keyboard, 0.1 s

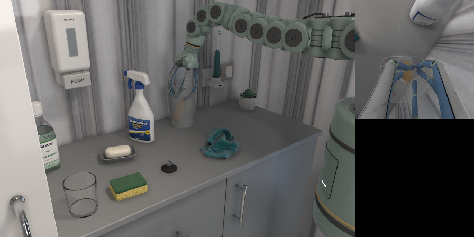R -7 399 1202, -29 95 10, -24 -18 95, 30, tips 0 -11 191, 12 -4 192, 7 9 192, -24 33 194, -38 -12 194. Camera 535, 0 39 92, 100 0 0

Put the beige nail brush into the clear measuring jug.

> z3 little -1 -1 0
